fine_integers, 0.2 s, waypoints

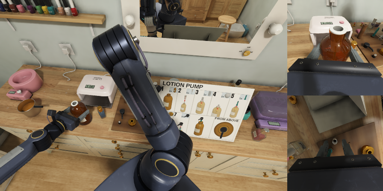R 346 -381 72, -22 -11 -97, -43 90 0, 42. L 549 -68 103, 40 -85 -34, -91 -42 0, 78. Base. Head -42 53. Camera 29 -50 749, 45 -41 -80, -67 -74 0
34594,-38054,7168,6314,-28278,795,4166,54879,-6780,10271,18188,-11616,12819,7843,0,0,0,-7379,9197

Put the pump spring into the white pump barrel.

34684,-38131,5930,6333,-28275,799,4166,54877,-6790,10270,18193,-11618,12829,7200,-22,5,3,-7372,9195
